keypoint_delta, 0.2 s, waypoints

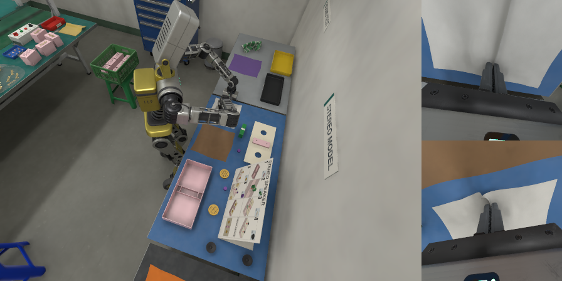R 169 1138 899, 0 100 1, -95 0 33, 2. L 233 1138 1081, 0 100 -1, -95 0 33, 2. Base. Camera 1932, 7 84 53, 100 -8 0

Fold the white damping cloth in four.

R501503499494500499503500496 L500503501504500501495500503 B500500500
